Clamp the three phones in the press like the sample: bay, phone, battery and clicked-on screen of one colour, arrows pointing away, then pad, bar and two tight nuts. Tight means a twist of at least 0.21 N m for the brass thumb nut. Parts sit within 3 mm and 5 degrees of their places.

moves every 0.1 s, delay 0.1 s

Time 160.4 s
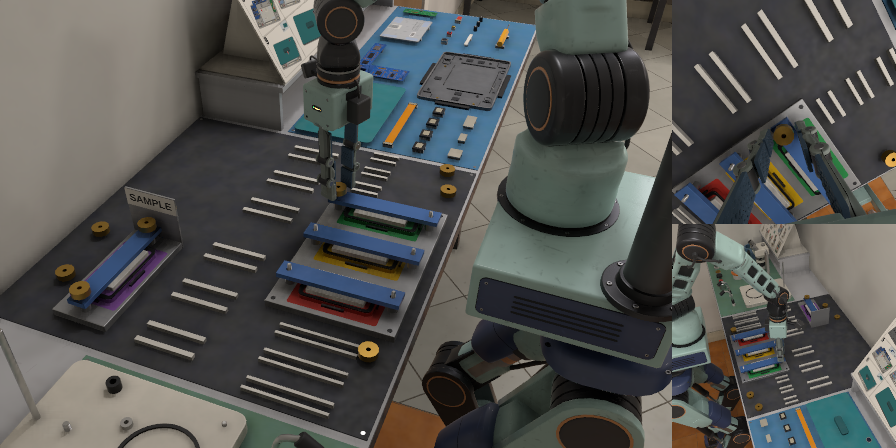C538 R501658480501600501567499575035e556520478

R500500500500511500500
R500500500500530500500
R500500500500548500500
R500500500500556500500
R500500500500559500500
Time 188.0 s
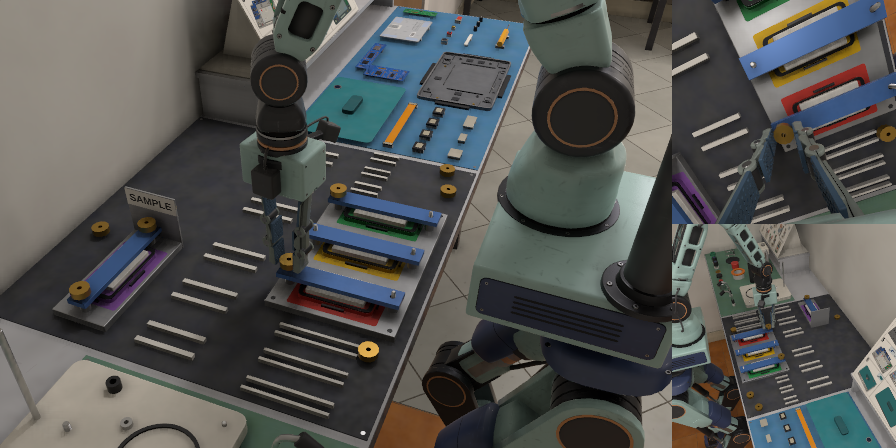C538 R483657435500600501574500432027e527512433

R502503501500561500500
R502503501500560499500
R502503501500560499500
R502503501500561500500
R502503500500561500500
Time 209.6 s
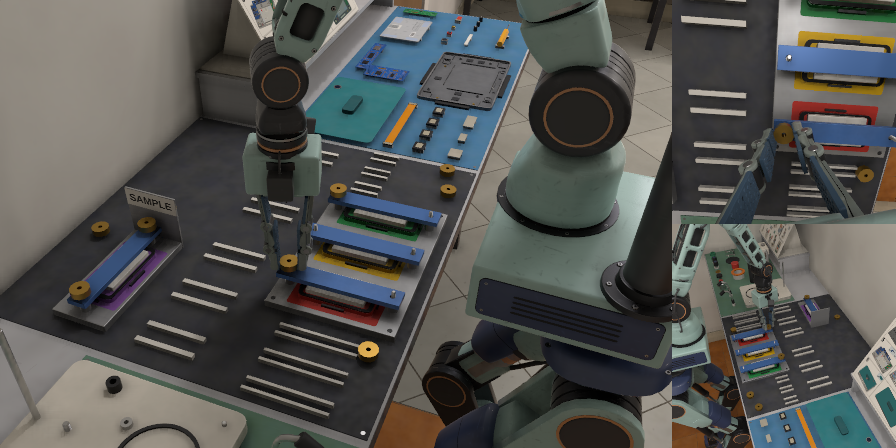C538 R483658435500600501599500486025e527513437

R501501501501558500500
R501501501501558499500
R501501501500557499500
R501501501500559500500
R501501501501559500500
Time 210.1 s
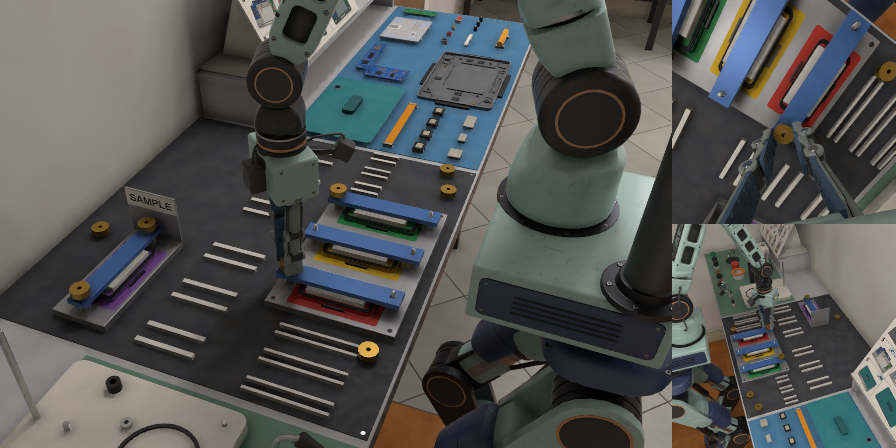C538 R483658435500600501524501403025e526512428

R501501500500558500500e497501479
R501501500500557500500
R501501500501557500500
R501501500501557500500
R501501500500557500500
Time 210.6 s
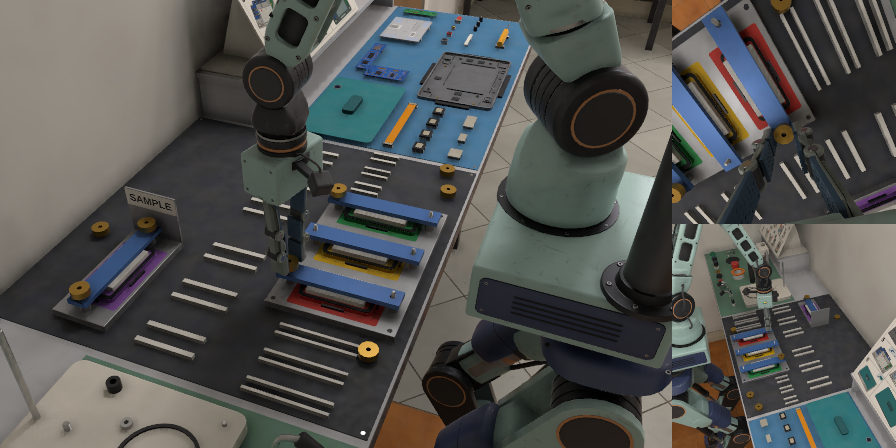C538 R483658435500600501425501434025e525513417

R501501500500557500500
R501501500500558500500
R501501499501556500500
R500501499501556500500
R500501500501558500500
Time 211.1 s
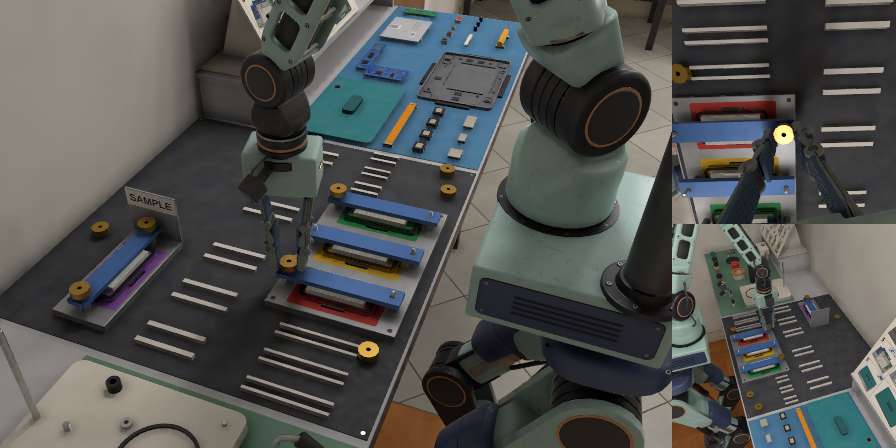C538 R483658435501600501403500524025e524514410

R500501500500558501500
R500501500501558501500
R500501500501553500500
R499501500501534500500
hold
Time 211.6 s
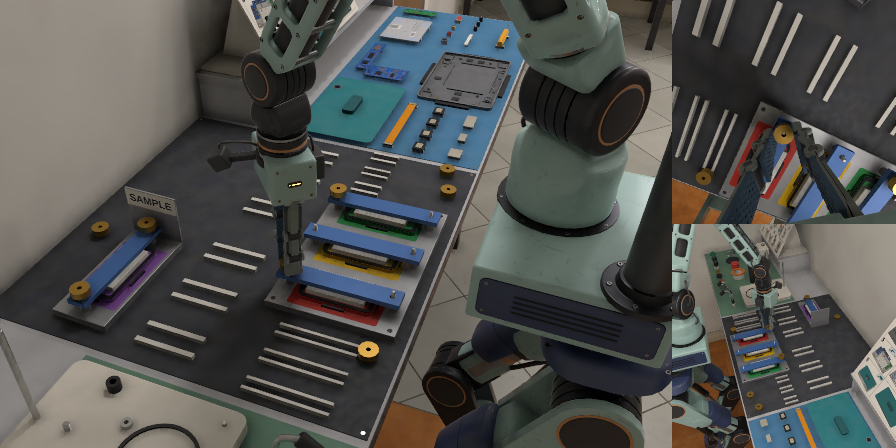C538 R483658434501600500474500597025e523518399

hold
hold
R499501500501516500500
R499501500501529500500
R499501500501522501500
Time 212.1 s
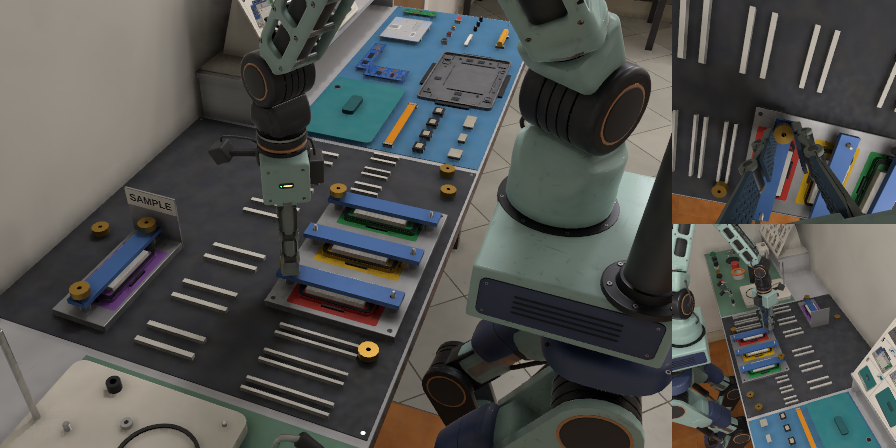C538 R483658434501600501499499600025e522520395

hold
R500501500500503500500
hold
hold
R500500500500501500514
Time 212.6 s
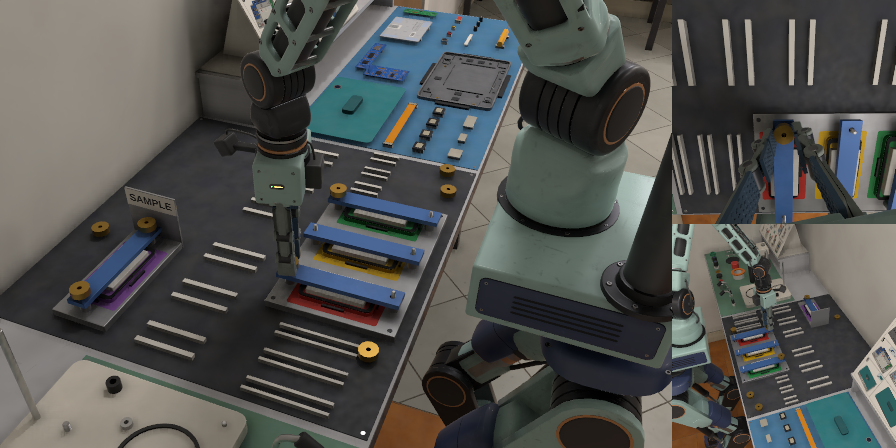C538 R483658434501600501511499599025e522520394

R500500500500501500512
hold
hold
hold
hold
R500490500
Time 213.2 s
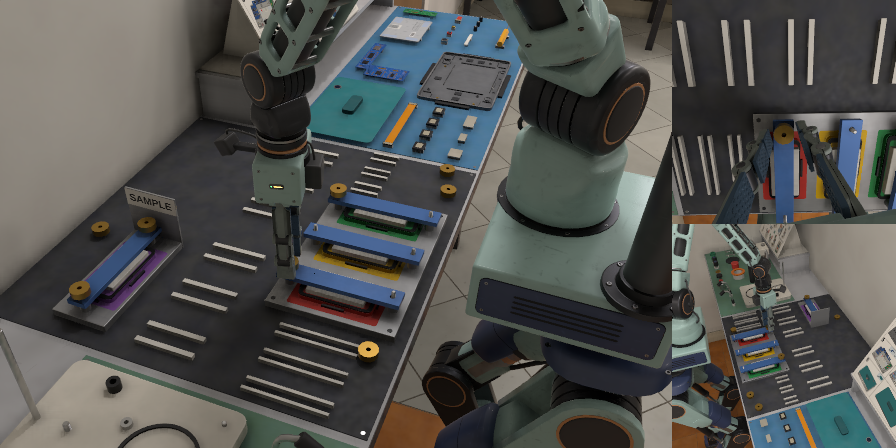C538 R483658434501600501512499599037e522520394

R498480500500497500504
R488476498500484500500
R475478498500469499500
R460483499500456497500
R451488502500449497500
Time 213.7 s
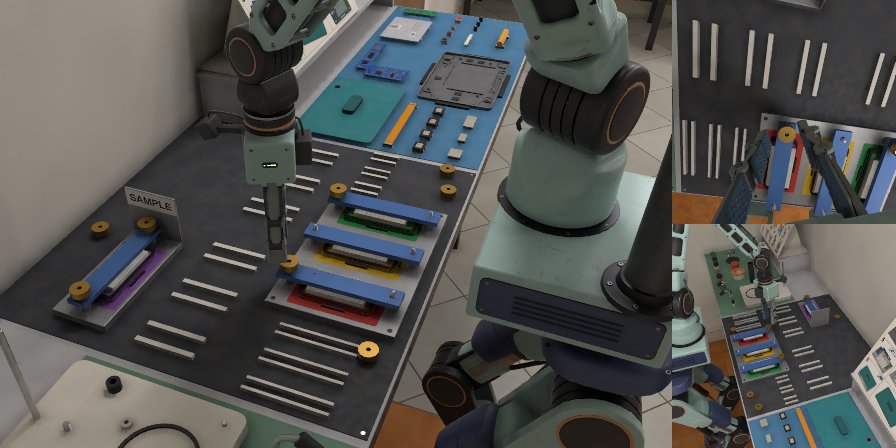C538 R478649434501600501488499599041e527517396

R446493506501445498500
R445495508501445499500
R445499509501445499500e471519514
R445502510501445500500
R447504512501446501500
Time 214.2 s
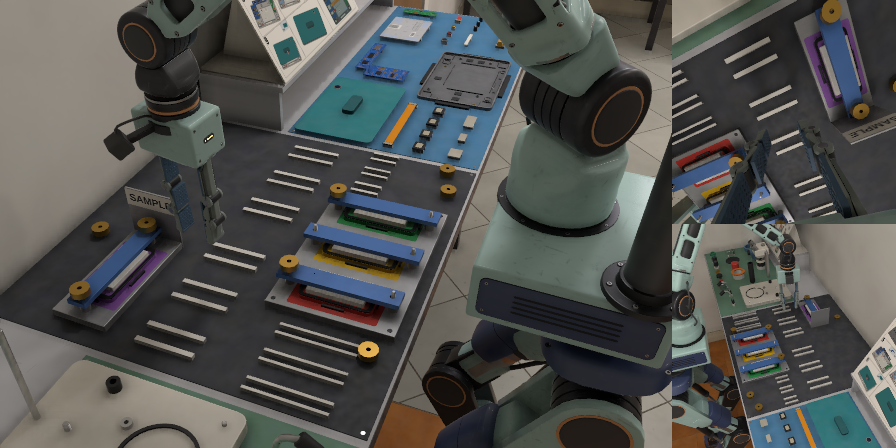C538 R447645438503600506406501534041e509527405

R446505515502444502500
R447508517502444502500
R449510518502446503500
R450513523501445503500
R455517527501448503500
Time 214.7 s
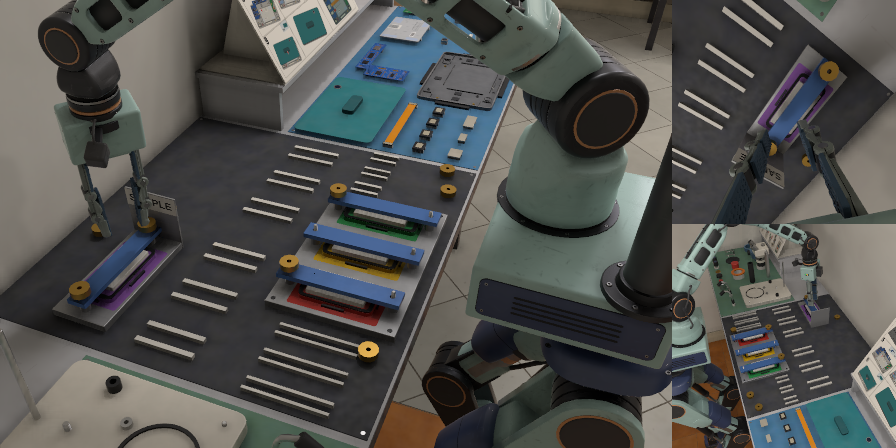C538 R421648445496600508417501444041e498537417

R465522534501462503500
R476525537500478503500
R490524533500490503500
R501518524
R504509512500500501500
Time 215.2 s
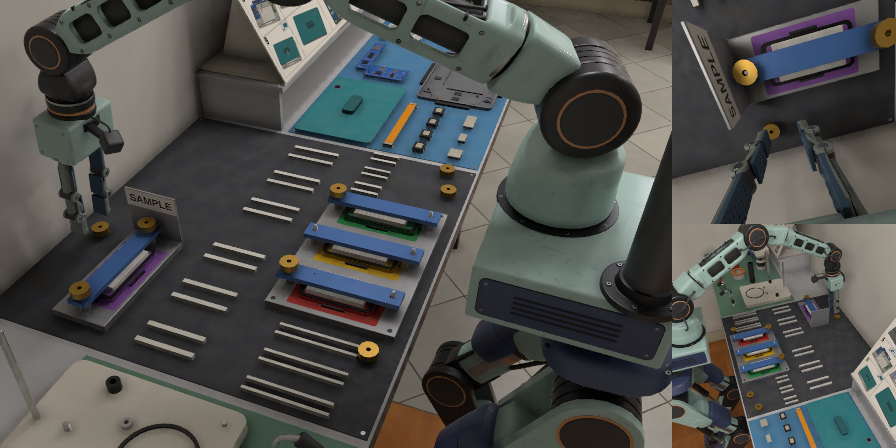C538 R405660464490599504464500407041e488554436

hold
hold
hold
hold
hold
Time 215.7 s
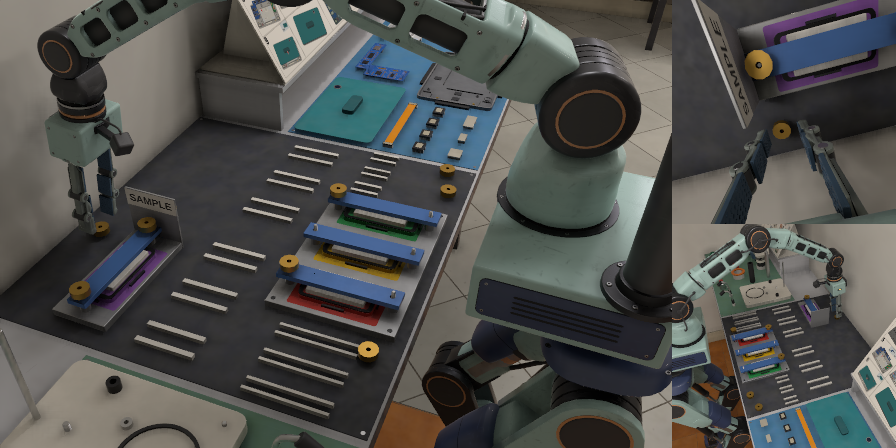C538 R406662466489599504464500407041e488555437

R499507502501500500500
R498513504
R499515504
R499511502
R499506501
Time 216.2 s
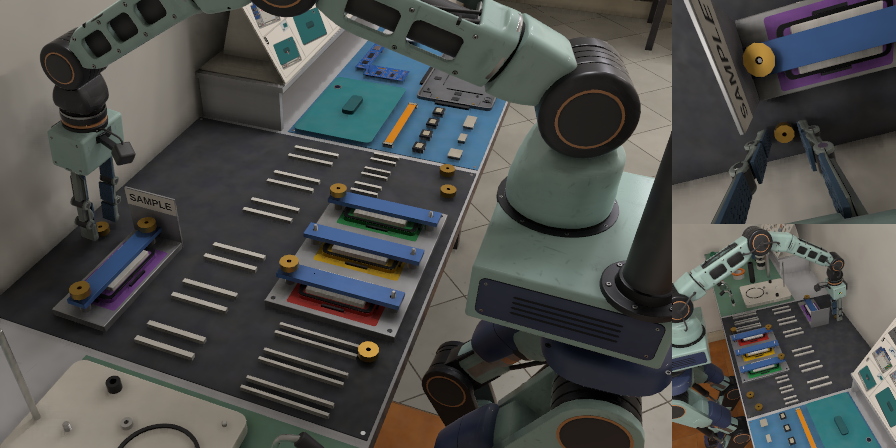C538 R405667467490599505464501407041e487558438

R499502500
hold
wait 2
R500500500500500500478
hold
hold
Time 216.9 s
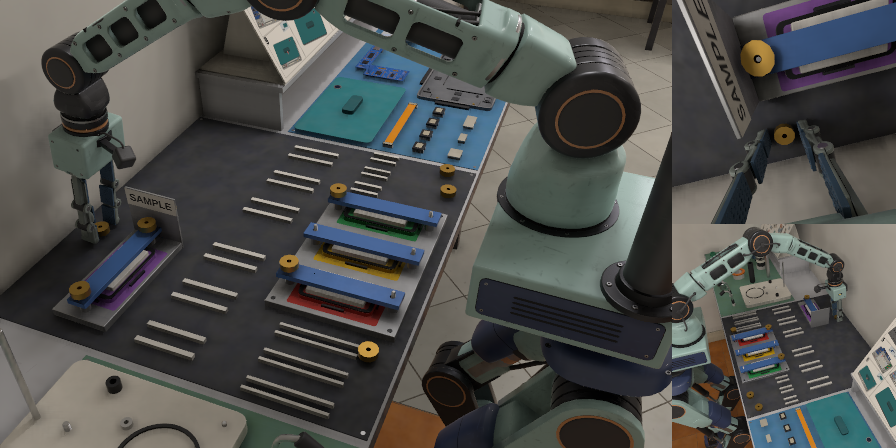C538 R405668467489599505464501407038e486559438

hold
hold
hold
R500500500500500500492
hold
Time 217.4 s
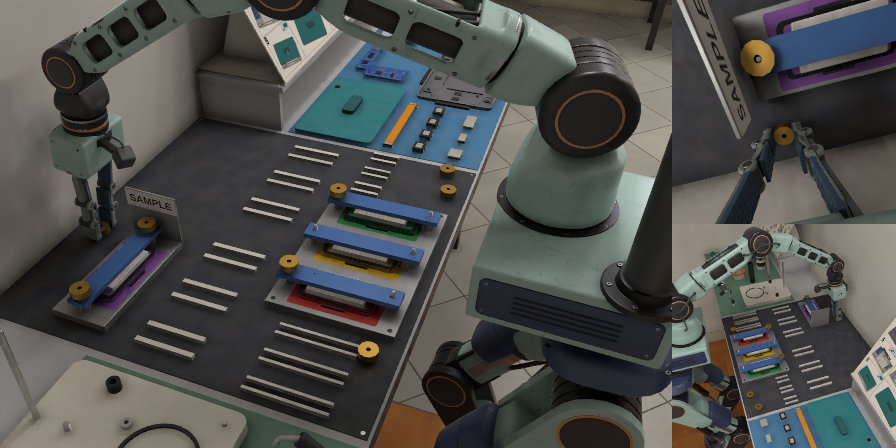C538 R405668467489599505464501407025e486559438

hold
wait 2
R500491500
R501482502
R505480511
R511485523
